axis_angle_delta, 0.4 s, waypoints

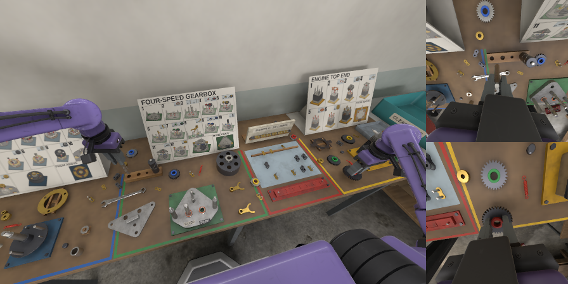R 312 -678 60, 0 0 -100, -1 -100 0, 25. L 527 233 161, 1 0 -100, -26 -97 0, 14. Base. Camera 126 -19 633, 64 -16 -75, -24 -97 0

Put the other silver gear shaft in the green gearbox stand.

right position: 0.0 0.0 0.1; gripper: 0.0
left position: -10.4 -13.4 4.5; rotation: -0.23 0.97 -0.09 0.2; gripper: 0.0
base: 0.0 0.0 0.0
